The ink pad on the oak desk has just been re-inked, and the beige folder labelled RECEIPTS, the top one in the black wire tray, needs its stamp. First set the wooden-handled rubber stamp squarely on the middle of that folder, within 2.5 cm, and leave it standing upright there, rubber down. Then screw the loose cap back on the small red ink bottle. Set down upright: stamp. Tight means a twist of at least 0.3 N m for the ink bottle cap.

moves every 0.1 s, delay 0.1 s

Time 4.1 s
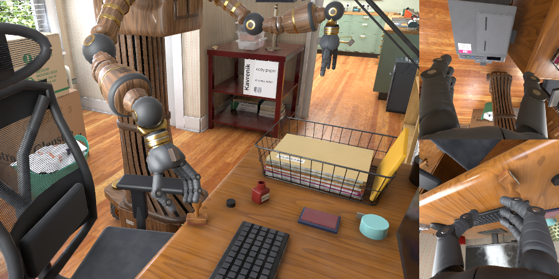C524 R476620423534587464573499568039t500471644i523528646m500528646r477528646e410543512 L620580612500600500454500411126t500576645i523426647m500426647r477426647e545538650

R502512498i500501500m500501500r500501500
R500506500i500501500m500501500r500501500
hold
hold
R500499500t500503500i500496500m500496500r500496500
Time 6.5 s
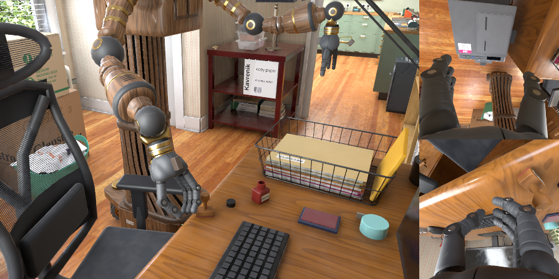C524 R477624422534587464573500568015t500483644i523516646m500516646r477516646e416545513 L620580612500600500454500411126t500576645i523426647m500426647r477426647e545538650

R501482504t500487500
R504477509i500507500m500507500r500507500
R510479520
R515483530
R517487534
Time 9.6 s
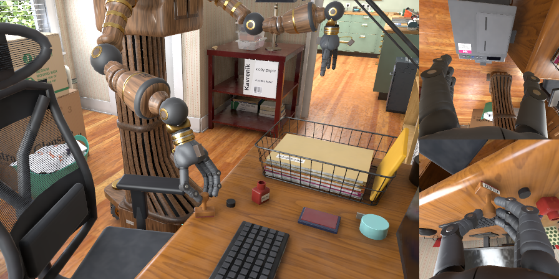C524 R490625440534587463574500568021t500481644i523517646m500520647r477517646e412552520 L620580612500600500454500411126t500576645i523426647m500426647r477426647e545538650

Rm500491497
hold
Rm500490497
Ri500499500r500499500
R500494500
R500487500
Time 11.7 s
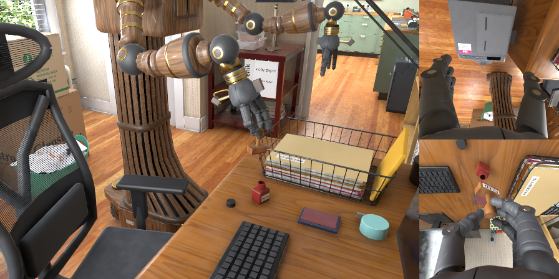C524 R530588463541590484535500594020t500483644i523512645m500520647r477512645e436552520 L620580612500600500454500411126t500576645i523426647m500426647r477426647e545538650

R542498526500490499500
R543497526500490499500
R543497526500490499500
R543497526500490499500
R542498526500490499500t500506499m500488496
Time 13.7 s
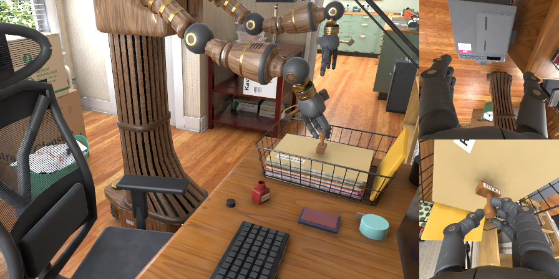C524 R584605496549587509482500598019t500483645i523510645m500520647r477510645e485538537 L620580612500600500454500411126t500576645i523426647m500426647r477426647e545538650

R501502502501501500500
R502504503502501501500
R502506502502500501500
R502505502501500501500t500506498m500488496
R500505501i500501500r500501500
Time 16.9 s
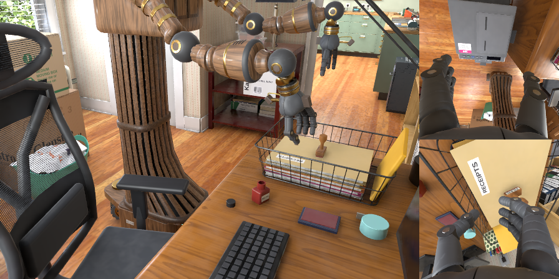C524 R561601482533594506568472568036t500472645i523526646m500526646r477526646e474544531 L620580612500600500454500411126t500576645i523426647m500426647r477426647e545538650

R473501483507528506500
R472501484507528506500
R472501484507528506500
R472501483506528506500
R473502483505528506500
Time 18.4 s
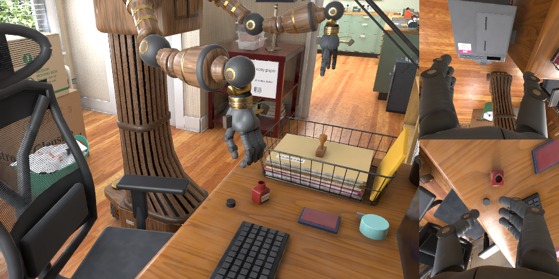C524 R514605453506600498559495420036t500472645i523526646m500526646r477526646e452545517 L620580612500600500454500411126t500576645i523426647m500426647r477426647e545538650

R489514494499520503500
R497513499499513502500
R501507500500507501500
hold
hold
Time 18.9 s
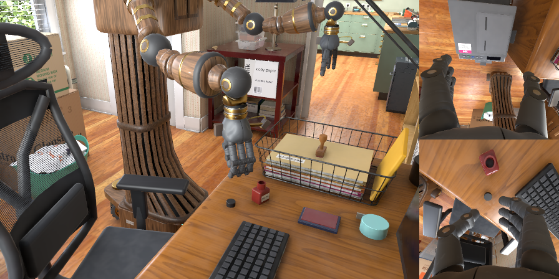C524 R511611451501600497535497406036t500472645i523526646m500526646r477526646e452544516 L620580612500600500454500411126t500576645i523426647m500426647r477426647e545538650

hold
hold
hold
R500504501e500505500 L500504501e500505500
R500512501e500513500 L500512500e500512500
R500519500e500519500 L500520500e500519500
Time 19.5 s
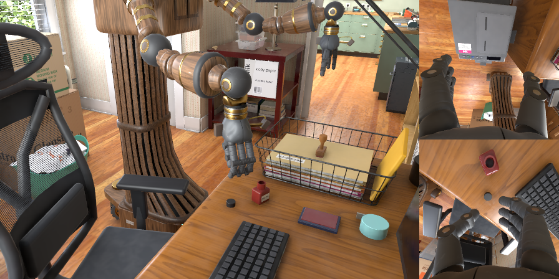C524 R511611451501600497535497406036t500472645i523526646m500526646r477526646e453544516 L620581612500600500454500411126t500576645i523426647m500426647r477426647e545538650

R500524499e501521500 L500524500e500522500
R500526500e501521501 L500525500e499522501
R500522500e501520501 L500522500e500520500
R500519500e500520500 L500519501e500520500
R499518500e499521500 L499518501e500521500
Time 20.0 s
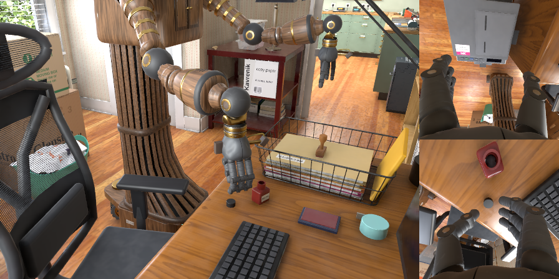C524 R511624451501600497535497406036t500472645i523526646m500526646r477526646e453555516 L620594612500600500454500411126t500576645i523426647m500426647r477426647e545550651

R499515500e498521500 L499515500e500520500
R500508500e498515500 L500508499e501513499
Re499506500 L500501500
hold
R499499501
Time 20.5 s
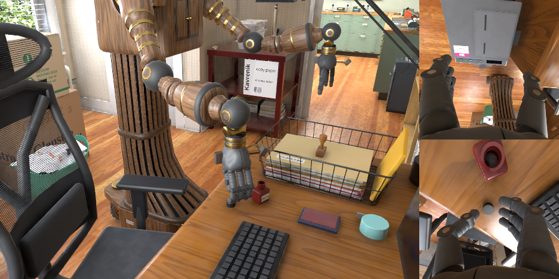C524 R511631451501600497535497406036t500472645i523526646m500526646r477526646e452564516 L620600612500600500454500411126t500576645i523426647m500426647r477426647e545558650

hold
Rt500501500i500499500m500499500r500499500
R500503500t500502500
R500506501t500501500i500500501r500500501
R500508501t500502500i500500501r500500501
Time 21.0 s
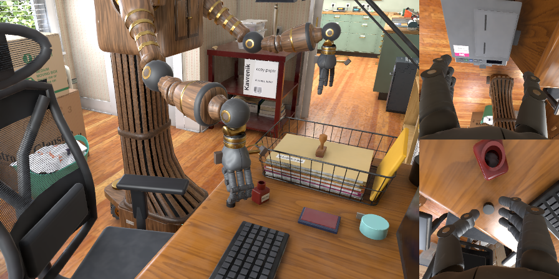C524 R511631451501600497535497406035t500473645i523526646m500525646r477526646e453564516 L620600612500600500454500411126t500576645i523426647m500426647r477426647e545558650

R500510501t500501500
R500510501t500502500i500498500m500499500r500498500
R500509500t500500501
R500506500t500500501
Rt500499500
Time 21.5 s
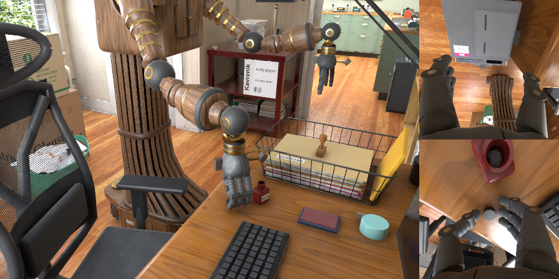C524 R511636451501600497535497406032t500475645i523525647m500524646r477525647e454564517 L620600612500600500454500411126t500576645i523426647m500426647r477426647e545558651

hold
Rt500506500i500494500m500496501r500494500
Rt500506500
Ri500494500m500495500r500494500
Rt500506500i500494500m500494500r500494500
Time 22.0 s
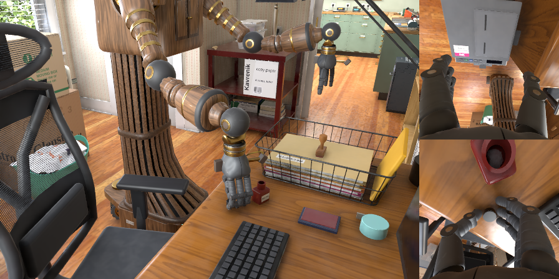C524 R511637451501600497535497406025t500478645i523520647m500521647r477520647e454564517 L620600612500600500454500411126t500576645i523426647m500426647r477426647e545558651

Rt500506500i500494500m500494500r500494500
Ri500494500m500494500r500494500
Rt500500499i500494499m500499499r500494499
Ri500494499r500499499
Rt500500499i500494500
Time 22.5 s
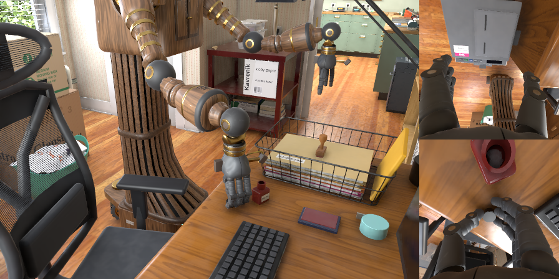C524 R511637451501600497535497406019t500481646i523512647m500517647r477514647e454564517 L620600612500600500454500411126t500576645i523426647m500426647r477426647e545558650

hold
Ri500495500
Rt500503499i500500499m500498499r500498499
Rt500505498i500500499m500497499r500497499
hold
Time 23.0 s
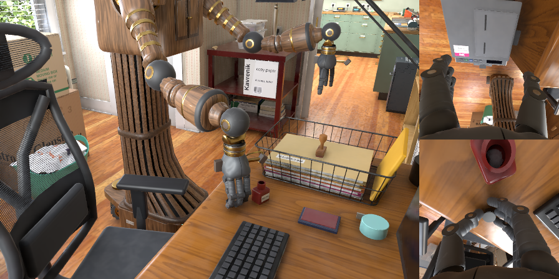C524 R511637451501600497535497406019t500480645i523506646m500517646r477514646e454564517 L620600612500600500454500411126t500576645i523426647m500426647r477426647e545558650

hold
Rt500504499r500497499
hold
hold
R499494500500499500500
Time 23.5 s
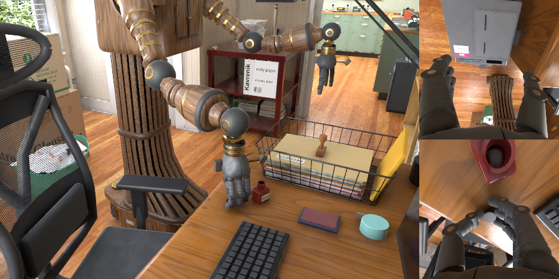C524 R511637451501600497535497406017t500482644i523506646m500517646r477514646e454564517 L620600612500600500454500411126t500576645i523426647m500426647r477426647e545558650

R500486500500497500500
R501475500500493500500
R504465501500488500500
R515462503500485500500
R527465505500484500500
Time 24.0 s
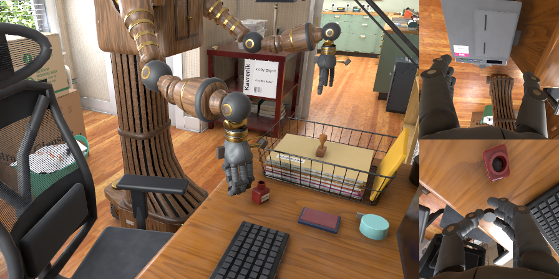C524 R512624452502600497548497412017t500482644i523506646m500517646r477514646e452564516 L620600612500600500454500411126t500576645i523426647m500426647r477426647e545558650

R537479506500484501500
R540493506500485501500
R532501505500489500500
R519504503500493500500
R507503502500496500500
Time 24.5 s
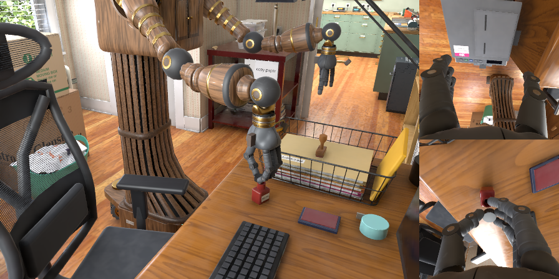C524 R530618454502600498569497427017t500482644i523506646m500517646r477514646e468555517 L620600612500600500454500411126t500576645i523426647m500426647r477426647e545558650

hold
hold
hold
R501501502
R501503504
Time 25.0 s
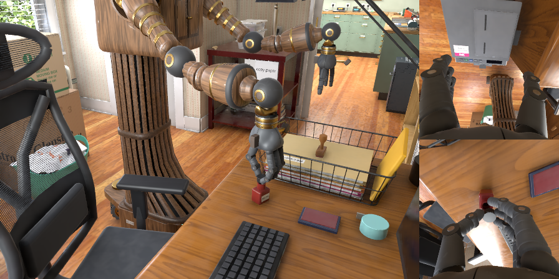C524 R531618455502600498570497429017t500482644i523506646m500517646r477514646e471553517 L620600612500600500454500411126t500576645i523426647m500426647r477426647e545558650

R501505506499500501500
R501505508499500502500
R501505506
R501504503500498500500
R500502501500489500500
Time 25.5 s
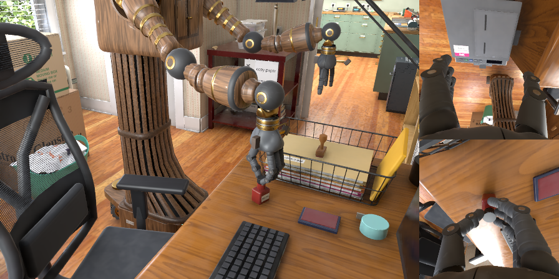C524 R532621458500600497571498429017t500482644i523506646m500517646r477514646e471555519 L620600612500600500454500411126t500576645i523426647m500426647r477426647e545558651

R498501501500478500500
R497501501500473500500
R497501501500473500500
R498500501500474500500
R498500501500473500500
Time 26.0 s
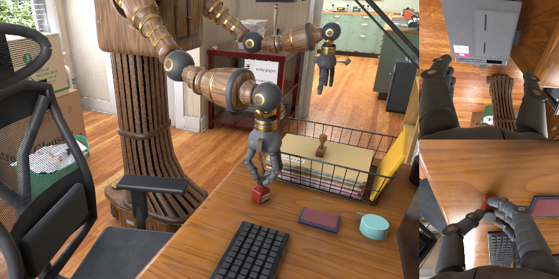C524 R531622458501600497594498466017t500482644i523506646m500517646r477514646e470557520 L620600612500600500454500411126t500576645i523426647m500426647r477426647e545558650

R498501501500473500500
R497501500500475500500
R498501500500485500500
R499500500500495500500
hold
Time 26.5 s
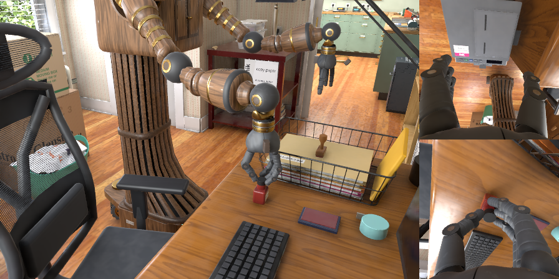C524 R530623458502600498600498505017t500482644i523506646m500517646r477514646e468558519 L620600612500600500454500411126t500576645i523426647m500426647r477426647e545558650

R500500500
hold
R500501500
R500502500
R500502501
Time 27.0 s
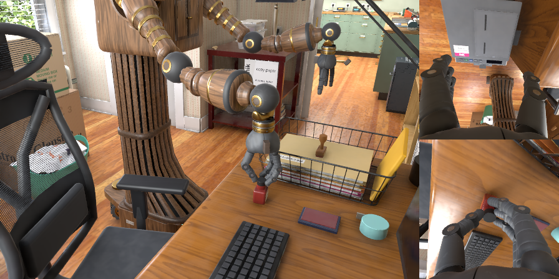C524 R530623458502600498600498505017t500482644i523506646m500517646r477514646e468558519 L620600612500600500454500411126t500576645i523426647m500426647r477426647e545558650

R500503501
hold
hold
hold
Rt500499501i500505502m500501501r500501501
Rt500486505i500528507m500514504r500514504
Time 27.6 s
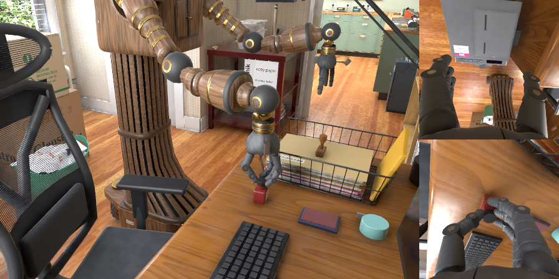C524 R531624458502600498600498505016t500483644i523506646m500516646r477514646e468558520 L620600612500600500454500411126t500576645i523426647m500426647r477426647e545558650

Rt500464507i500564502m500534506r500555502
Rt500450502i500582486m500545502r500579487
Rt500456497i500562482m500543496r500563485
Rt500470494m500528494r500534484
Rt500484495i500513491r500513491
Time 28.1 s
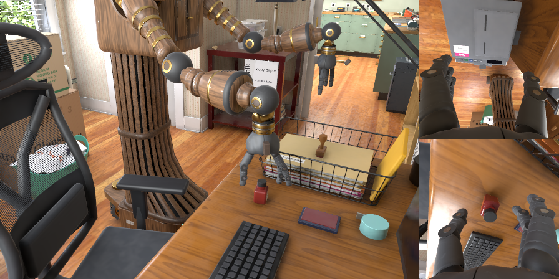C524 R531624458502600498600498505101t500441650i523584643m500559651r477584643e468558520 L620600612500600500454500411126t500576645i523426647m500426647r477426647e545558650

Ri500511491m500506498
Rt500495498r500506495
R500498497501500500500t500506499m500492500r500510492
R501497494502500499500t500510499m500488500
R502496494t500510499m500489499
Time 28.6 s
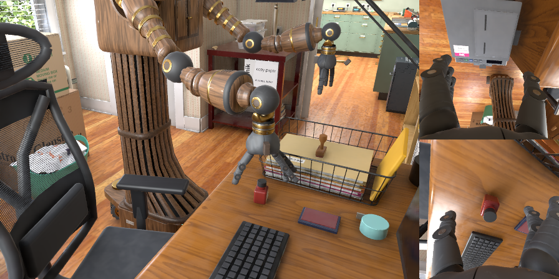C524 R531624458502600499600498505126t500427646i523601630m500572647r477595635e469557519 L620600612500600500454500411126t500576645i523426647m500426647r477426647e545558650

R500498497t500509499m500490499
Rt500507500m500489500
Rt500507500m500488500
R500499500t500507499m500488500
Rt500507499m500495500
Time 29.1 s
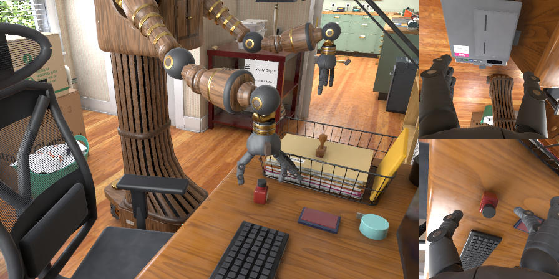C524 R531623456503600500600497505094t500441646i523602629m500553647r477602630e470555518 L620600612500600500454500411126t500576645i523426647m500426647r477426647e545558651

Rt500507499m500495500
Rt500508500
Rt500501500m500498500r500501499
Rt500506501i500499501m500485499r500499500
Rt500501500i500501500m500499500r500501499
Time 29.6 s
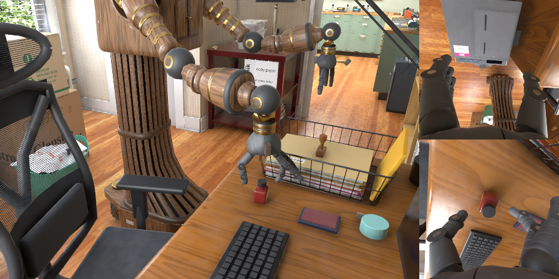C524 R531623456503600500600497505077t500450645i523602629m500545647r477602630e470555518 L620600612500600500454500411126t500576645i523426647m500426647r477426647e545558650

Rt500504500
Rt500511499m500498500
Rt500511500m500488500
Rt500510500m500488500
Rt500512500m500488500
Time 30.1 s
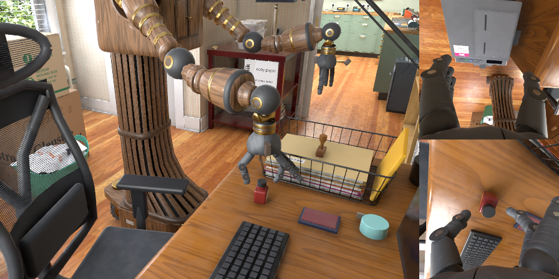C524 R531623456503600500600497505061t500458645i523603629m500537647r477601631e470555518 L620600612500600500454500411126t500576645i523426647m500426647r477426647e545558650

Rt500512500m500495500
Rt500512500m500495500
Rt500506499i500499501m500490498r500501499
Rt500514496i500496503m500475492r500498501
Rt500504499i500499500m500495499r500502498
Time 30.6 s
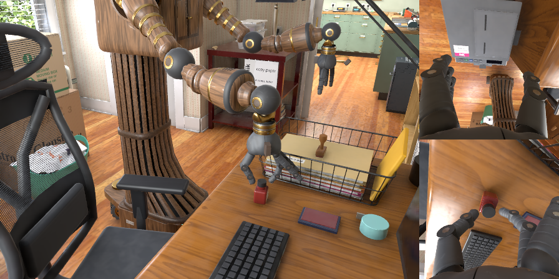C524 R531623456503600500600497505035t500472645i523603629m500525646r477601631e470555518 L620600612500600500454500411126t500576645i523426647m500426647r477426647e545558650

Rt500500501i500501499m500506502r500504496
Rt500508498i500501500m500491498r500503497
Rt500520493i500496503m500471487r500499500
Rt500529487i500494505m500458475r500496503
Ri500492507m500463477r500496503
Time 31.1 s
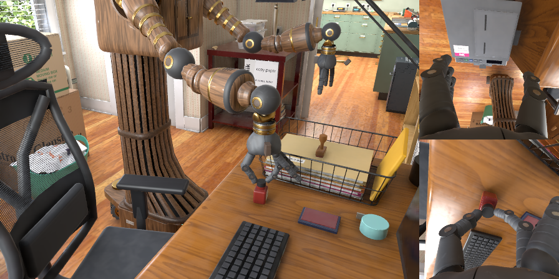C524 R531623456503600500600497505019t500478644i523601631m500515645r477597634e470555518 L620600612500600500454500411126t500576645i523426647m500426647r477426647e545558650

Rt500522490i500495504m500469481r500497502
Rt500517493i500496502m500475485r500498501
Rt500512496i500497502m500486493r500499501
Rt500493505i500508494m500515507r500512491
Ri500510492m500515507
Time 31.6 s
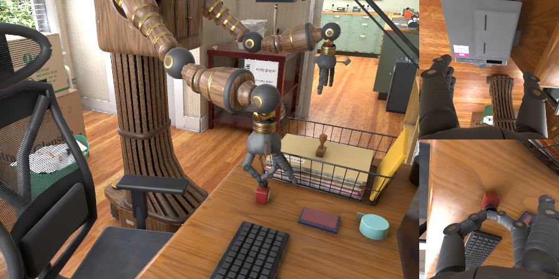C524 R531622456503600500600497505000t500489640i523590639m500501640r477587641e470554518 L620600612500600500454500411126t500576645i523426647m500426647r477426647e545558650

Ri500511491r500510492
Rt500493504i500504496m500512505
R500501499t500495502i500504496m500513505r500504496
Rt500498501i500504496m500515506
Rt500500499i500502498m500516506
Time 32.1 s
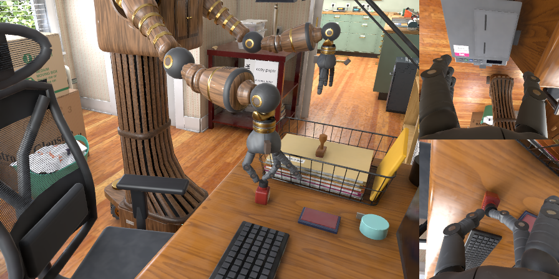C524 R531622456503600499600497505008t500482645i523598633m500508643r477599632e470554518 L620600612500600500454500411126t500576645i523426647m500426647r477426647e545558650

R500503501i500505496m500515506
Rm500516506
Rm500516505
Rm500516505
Ri500502498m500516505
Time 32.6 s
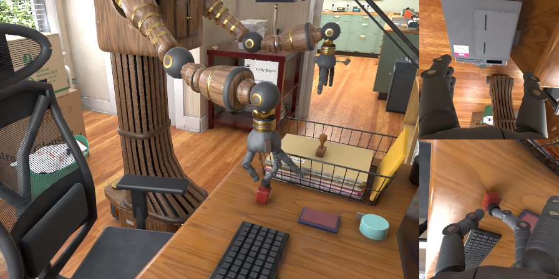C524 R531621456504600499600496505013t500482645i523601631m500513645r477602629e470554517 L619600612500600500454500411126t500576645i523426647m500426647r477426647e545558650

hold
hold
Ri500502498m500514504
hold
Ri500503497m500512504
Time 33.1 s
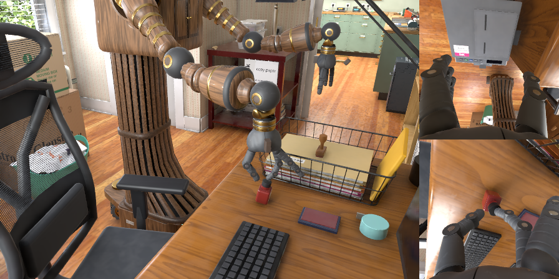C524 R531620456504600499600496505018t500482644i523601631m500518647r477602629e470554517 L620600612500600500454500411126t500576645i523426647m500426647r477426647e545558650

Rm500511503
Rm500510503
Rm500509503
Rm500508503
Rm500507503
